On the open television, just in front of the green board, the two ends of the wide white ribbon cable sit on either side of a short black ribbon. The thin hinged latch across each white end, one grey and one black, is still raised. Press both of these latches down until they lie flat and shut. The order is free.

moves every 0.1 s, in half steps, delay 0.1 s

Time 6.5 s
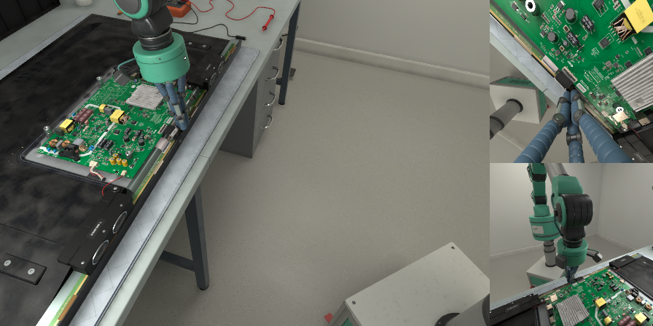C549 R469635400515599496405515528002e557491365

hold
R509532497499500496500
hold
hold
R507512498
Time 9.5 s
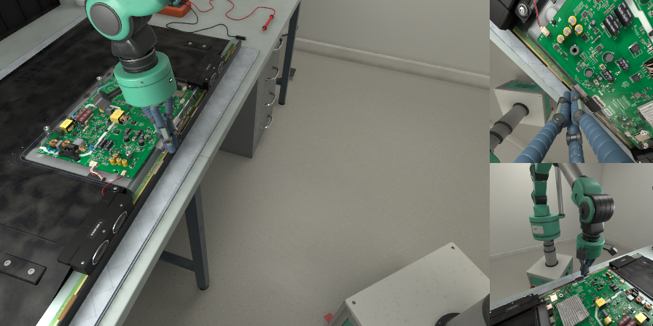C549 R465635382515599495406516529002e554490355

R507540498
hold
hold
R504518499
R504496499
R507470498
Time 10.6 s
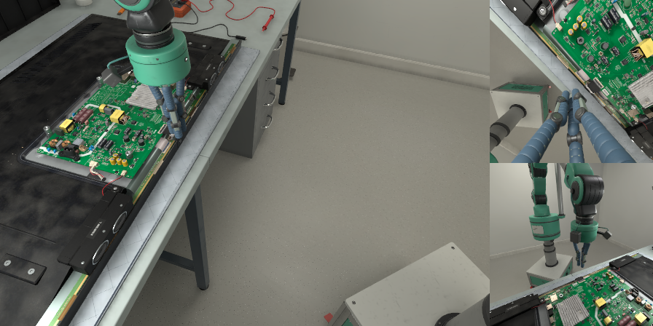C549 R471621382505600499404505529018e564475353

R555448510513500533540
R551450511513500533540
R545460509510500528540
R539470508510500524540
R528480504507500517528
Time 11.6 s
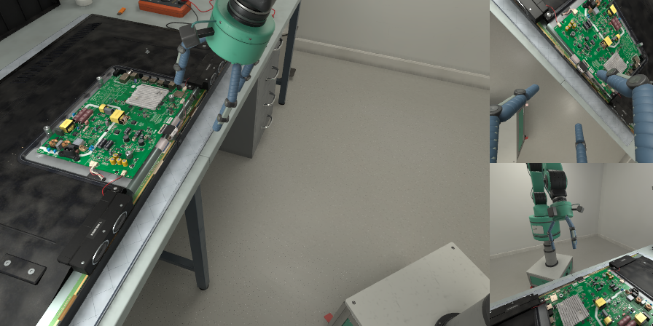C549 R488606386468594512410466527128e597446347

hold
hold
hold
hold
hold
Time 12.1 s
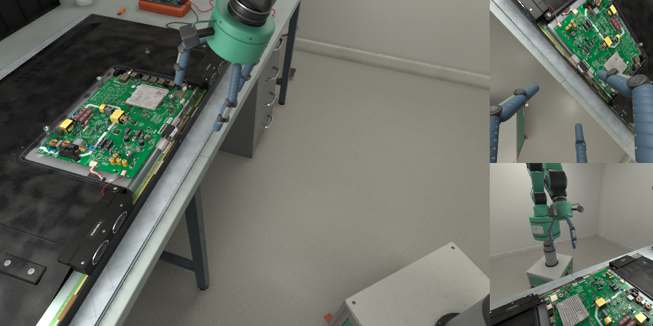C549 R488606386468594512410466527128e597446347

hold
hold
hold
hold
hold
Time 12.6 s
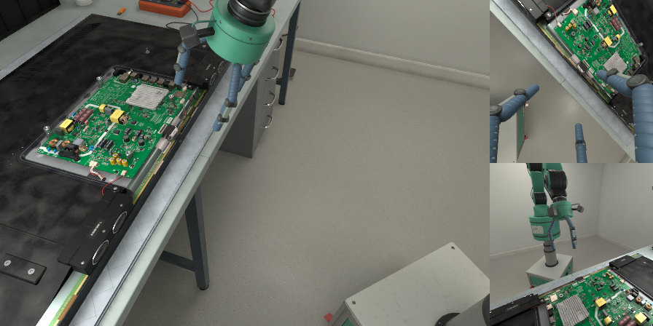C549 R488606386468594512410466527128e597446347

done
